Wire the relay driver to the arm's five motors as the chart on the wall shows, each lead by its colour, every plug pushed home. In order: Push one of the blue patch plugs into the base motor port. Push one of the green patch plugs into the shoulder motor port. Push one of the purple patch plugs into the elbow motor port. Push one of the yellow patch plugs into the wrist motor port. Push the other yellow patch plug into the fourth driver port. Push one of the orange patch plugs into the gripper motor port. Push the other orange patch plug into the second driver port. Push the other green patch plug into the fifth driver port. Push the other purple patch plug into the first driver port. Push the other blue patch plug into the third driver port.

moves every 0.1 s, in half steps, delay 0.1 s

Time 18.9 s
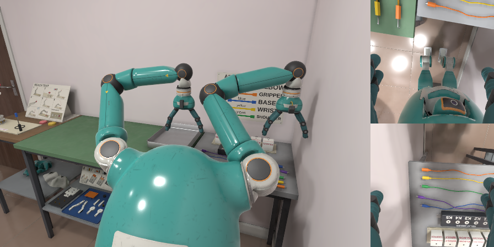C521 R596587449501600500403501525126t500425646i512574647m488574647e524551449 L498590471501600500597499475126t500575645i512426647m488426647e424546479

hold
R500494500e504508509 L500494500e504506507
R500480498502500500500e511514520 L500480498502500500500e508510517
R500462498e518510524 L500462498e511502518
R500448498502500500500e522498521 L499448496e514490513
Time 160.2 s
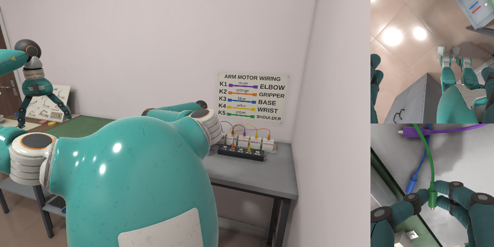C521 R521641530499600504566503425005t500489644i512510646m488511646e463582481 L372567441500600502591499542126t500575645i512426647m488426647e334537383

R554468493507536502500
R560470492506536501500
R566474490506534501500
R568478492506534501500e538480528
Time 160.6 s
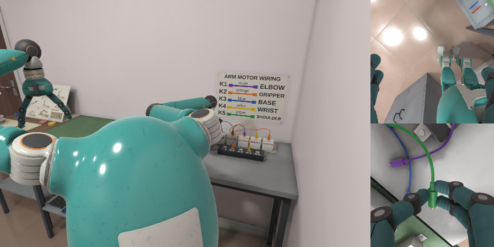C521 R534634528499600509543508410005t500489644i512510646m488511646e469578486 L372567441500600501591499542126t500575645i512426647m488426647e334537383

R568482492506534501500
R569484489506536501500
R569486489506536501500
R570488491506536501500
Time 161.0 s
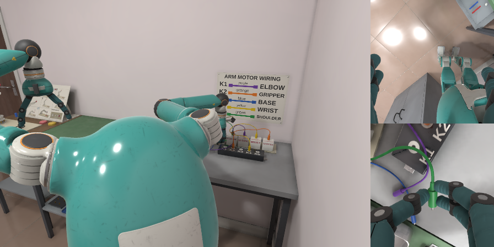C521 R549631526502599514518513403005t500489644i512510646m488511646e478575491 L372567441500600501591499542126t500575645i512426647m488426647e334537383

R568492492506534501500
R564496491507534502500
R558498492509534502500
R552500493508536500500
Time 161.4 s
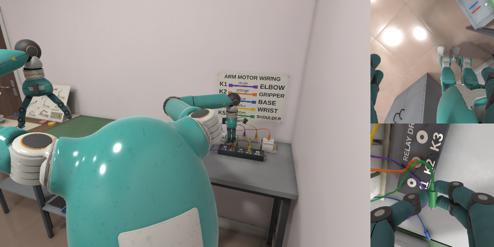C521 R563629524504598519493519402005t500489644i512510646m488511646e487574496 L372567441500600501591499542126t500575645i512426647m488426647e334537383

R540504494506536501500
R528508495506532501500
R514506497504520501500
hold
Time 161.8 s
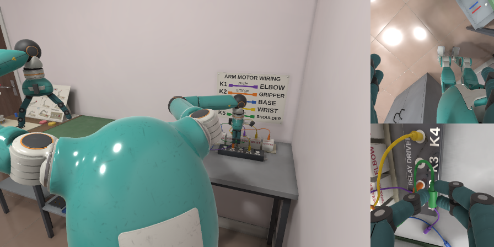C521 R569630524508597522472523407005t500489644i512510646m488511646e491574497 L372567441500600501591499542126t500575645i512426647m488426647e334537383

R500500500
hold
R500504500
R500520500500502500500
R500538502
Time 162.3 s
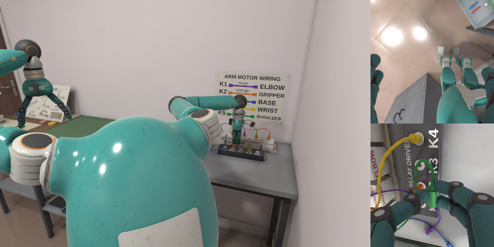C521 R569631524508597522471523407005t500489644i512510646m488511646e491575497 L372567441500600501591499542126t500575645i512426647m488426647e334537383

R500548502
R500548500
R500538500
R500526500
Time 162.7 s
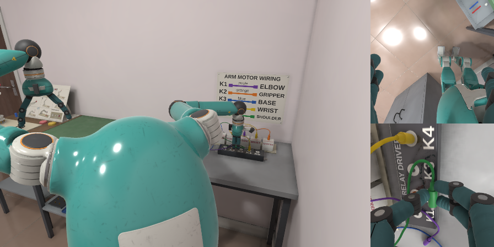C521 R569641524508597522470523407005t500489644i512510646m488511646e491581496 L372567441500600501591499542126t500575645i512426647m488426647e334537383

R500520500
R498516500
hold
R500502500
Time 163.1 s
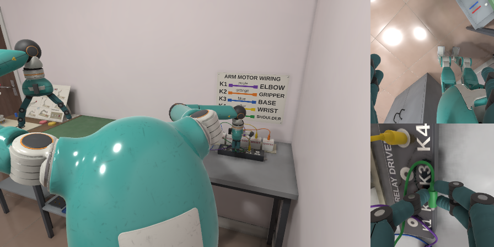C521 R569645524508597522470523407005t500489644i512510646m488512646e491583496 L372567441500600501591499542126t500575645i512426647m488426647e334537383

R500502500
hold
hold
Rt500518492i500487494m500485494
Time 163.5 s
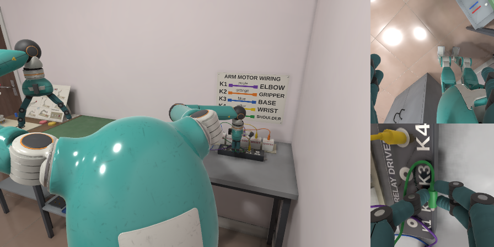C521 R569645524508597522471523407005t500489644i512510646m488512646e491583496 L372567441500600501591499542126t500575645i512426647m488426647e334537383

R500504502t500514494i500490496m500489496
R500506502t500511496i500492497m500491497
R500510502t500509496i500494497m500492497
R500514502t500507497i500495498m500494498
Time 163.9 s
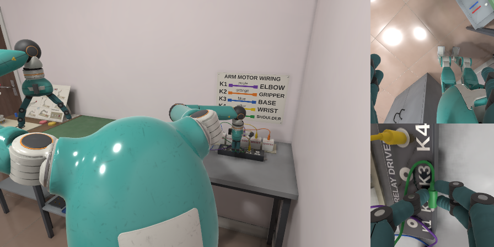C521 R569645524508597522471523407006t500488645i512510646m488512646e492583496 L372567441500600501591499542126t500575645i512426647m488426647e334537383

R501518504t500506498
R501518504t500506498i500496498m500495498
R500516502498502500500t500505499i500497499m500495499
Rm500496499
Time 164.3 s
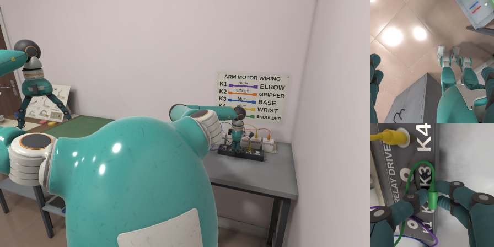C521 R569645524508597522470524408007t500488644i512511646m488512646e492583496 L372567440501600501591499542126t500575645i512426647m488426647e334537383

Rt500504499
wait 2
R500508500t500506499i500495499m500494498
R500496500498498500500t500513495i500489496m500488495
R500470502501496496500t500522489i500483492m500482492
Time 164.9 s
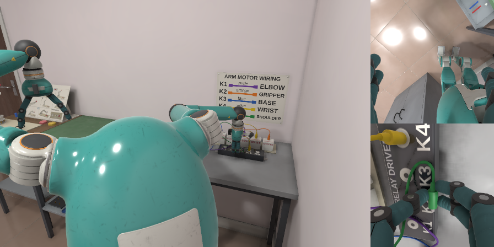C521 R569645524508597522470523407007t500488645i512511646m488513647e492583496 L372567441500600501591499542126t500575645i512426647m488426647e334538383

R500440502504492491500t500524487i500481491m500480491
R502420500508486484500
R508418498513482476500
R512424499514480474500t500522488
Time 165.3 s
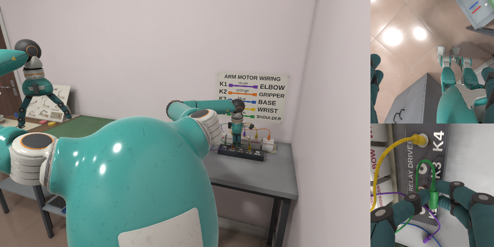C521 R570630524517594529482532407005t500489644i512511646m488513646e487578495 L372567441500600501591499542126t500575645i512426647m488426647e334537383

R516432500514478474500
R523438501516476473500
R527444500516476473500
R533448498516476473500
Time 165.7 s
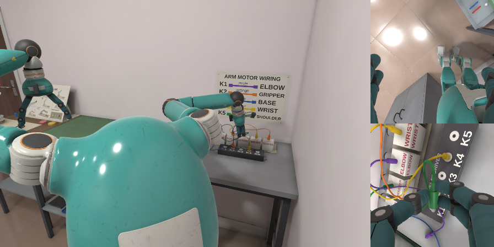C521 R575616525528586543505543410005t500489644i512511646m488513646e484576494 L372567441500600501591499542126t500575645i512426647m488426647e334537383

R539454499514476474500
R544458495515476476500
R548464492515474478500
R549476488515472478500
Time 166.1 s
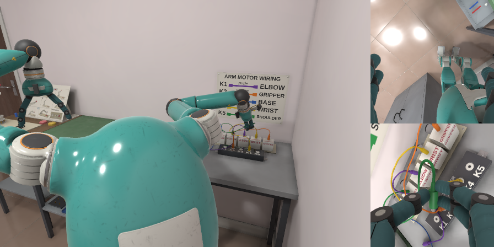C521 R584606524534575557530549418005t500489644i512511646m488513646e491577497 L372567441500600501591499542126t500575645i512426647m488426647e334537383

R547488482515474476500
R536502479514478474500
R524512480514480472500
R516520482515482470500
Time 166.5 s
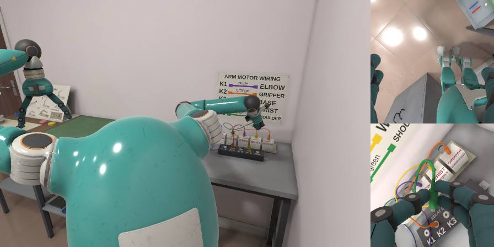C521 R592605521535561571553549431005t500489644i512511646m488513646e500583498 L372567441500600501591499542126t500575645i512426647m488426647e334537383

R512524483515484468500
R509528485513486468500
R507530486512488466500
R503532489514488466500
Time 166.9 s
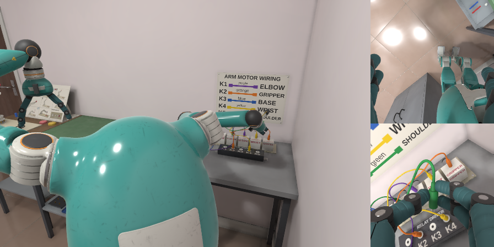C521 R594611517540544580571540442005t500489644i512511646m488513646e501596495 L372567441500600501591499542126t500575645i512426647m488426647e334537383

R503534489512488466500
R504538491512488466500
R502540493512488466500e496560468
R503542495512488466500
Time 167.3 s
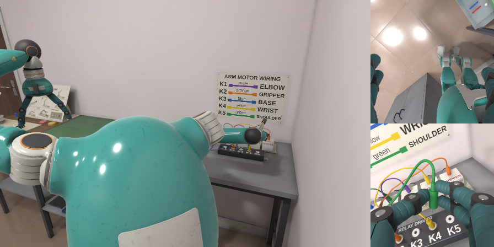C521 R595618516541526587584526453005t500489644i512511646m488513646e500610488 L372567441500600501591499542126t500575645i512426647m488426647e334537383

R503544497512490466500
R503550497512490464500
R504552499512488464500e500584432
R505556503510488467500e504594415
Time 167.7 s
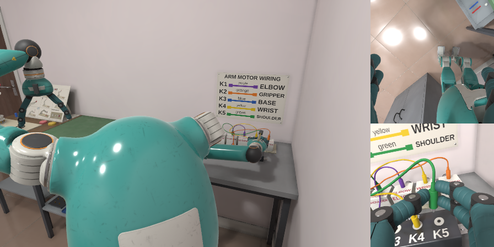C521 R595628515538508592592506462005t500489644i512511646m488513646e500625477 L372567441500600501591499542126t500575645i512426647m488426647e334537383

R506556509509490471500e508582414
R511540526505494480500e513550443
R516520541e515514484
R512506532
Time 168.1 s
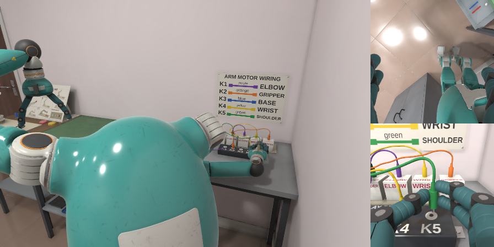C521 R597637521534499594594494466005t500489644i512511646m488513646e503637466 L372567441500600502591499542126t500575645i512426647m488426647e334537383

hold
hold
R498498500
hold
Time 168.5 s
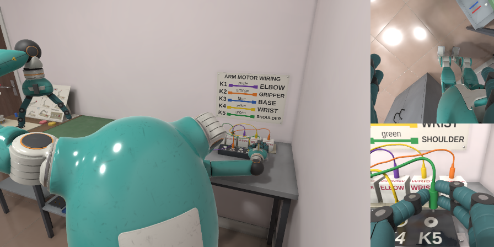C521 R598637522534499594594494466005t500489644i512511646m488513646e503636466 L372567441500600501591499542126t500575645i512426647m488426647e334537383

hold
R498506499500500502500
R495514497
R495516497
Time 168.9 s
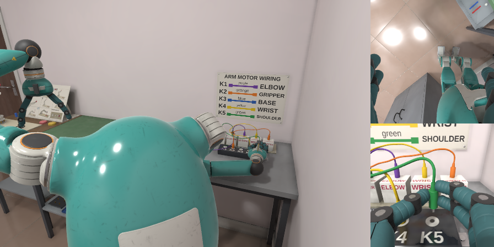C521 R597638522534499594594495466005t500489644i512511646m488513646e502636466 L372567441500600501591499542126t500575645i512426647m488426647e334537383

R498514499
R500510500
R502506500
R500506500
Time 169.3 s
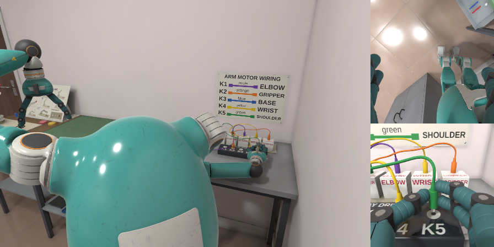C521 R597641522534499594594495466005t500489644i512511646m488513646e502637465 L372567441500600501591499542126t500575645i512426647m488426647e334537383

R500510500
R500514500
R500516500
R500520500
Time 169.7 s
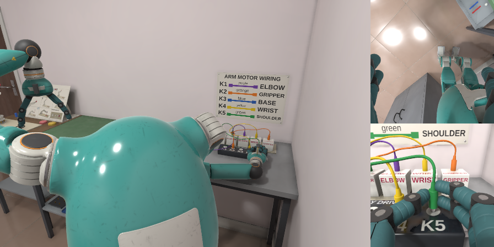C521 R597642522534498594594495466005t500489644i512511646m488513646e503638464 L372567441500600501591499542126t500575645i512426647m488426647e334537383

R500524500
R500526500
R500528500
hold
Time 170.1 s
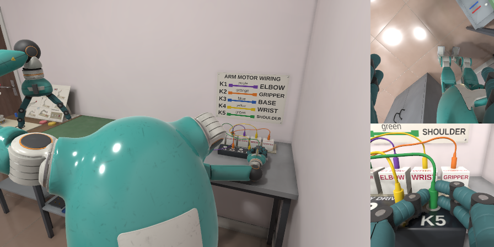C521 R597644522534498594594495466005t500489644i512511646m488512646e503638463 L372567441501600501591499542126t500575645i512426647m488426647e334537383

hold
R500510500i500482491
R500502500t500515492i500488494m500486494e496496509
R500500500497500503500t500501498i500499498m500497498e496494509
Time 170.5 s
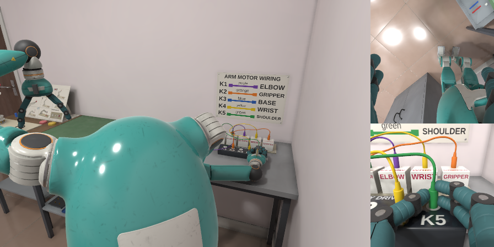C521 R597644522534499594594495466005t500489644i512511646m488513647e503638464 L372567441500600501591499542126t500575645i512426647m488426647e334537383

R499500494t500492501i500507500m500505500
R489500474t500491501i500508501m500507500
R482500451500502500500t500491501i500508501m500507500e475516467
R481494457499516502500t500496501i500504501e451508469
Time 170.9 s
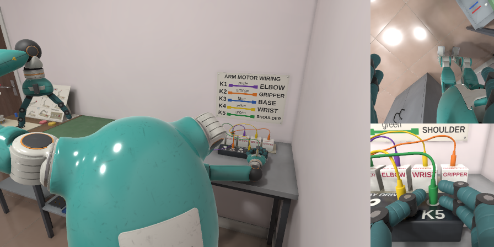C521 R595644516535500594594495465020t500481645i512518646m488518646e500639461 L372567441500600501591499542126t500575645i512426647m488426647e334537383

R484488475498528507500m500502500e433482496
R484484492498534509500m500499500e425452531
R484484496498536509500e428438540
R483484498500538508500e429436536
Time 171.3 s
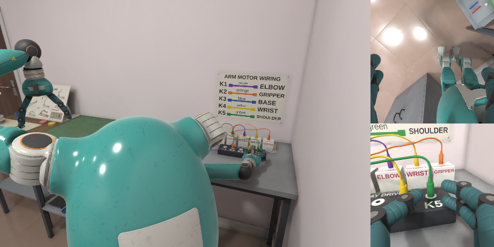C521 R592641513555504583583500445023t500479646i512520647m488520646e485632464 L372567441500600501591499542126t500575645i512426647m488426647e334537383

R483484498500538508500e431434529
R482482500500536508500e438430525
R480480503500536510500
R479482505503536512500
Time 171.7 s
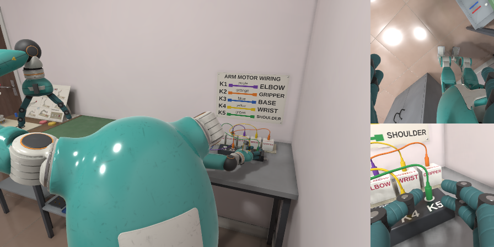C521 R589637512575508565565505424023t500480646i512520647m488519646e472617470 L372567441500600501591499542126t500575645i512426647m488426647e334537383

R477482508503536512500
R478480510505534511500
R478478512505534513500
R476480512506534515500
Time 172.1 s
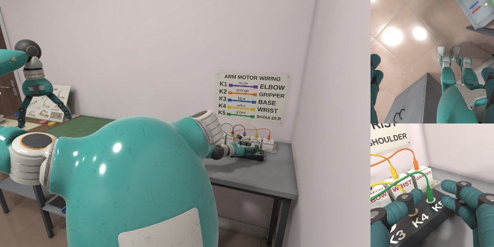C521 R585633513588514545543513411023t500480646i512520647m488519646e463604472 L372567441500600501591499542126t500575645i512426647m488426647e334537383

R475480514506534515500
R475480514506532515500
R473482515508530517500
R471482517509530520500
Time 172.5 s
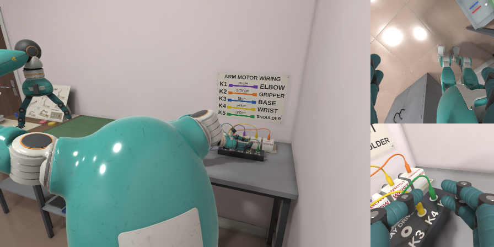C521 R579629516594523524519522404023t500480646i512520647m488519646e458598470 L372567441500600501591499542126t500575645i512426647m488426647e334537383

R470482520510530522500
R470482520510528522500
R468484520512526524500
R466484523512524526500
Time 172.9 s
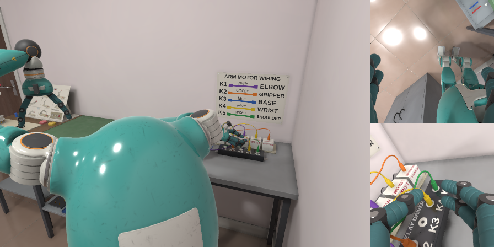C521 R572626520592538507495530405023t500480646i512520647m488519646e458590473 L372567441500600501591499542126t500575645i512426647m488426647e334537383

R466486523511524526500
R465488525511522528500
R465490525511520530500
R463492526511518530500
